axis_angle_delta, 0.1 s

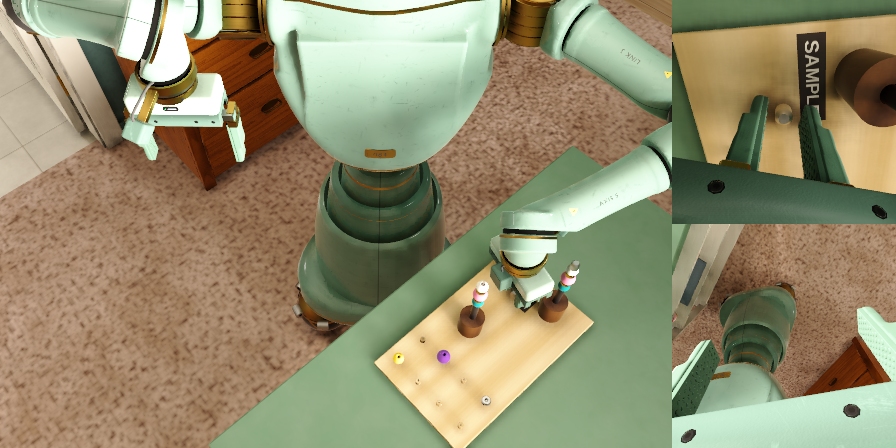R 407 -245 350, 0 0 -100, 0 -100 0, 110. L 440 234 24, -4 10 -99, 90 44 0, 26. Camera 945 10 1020, -53 -7 -84, -6 100 -5

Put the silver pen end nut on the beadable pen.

left position: 0.1 0.0 0.0; gripper: 0.0
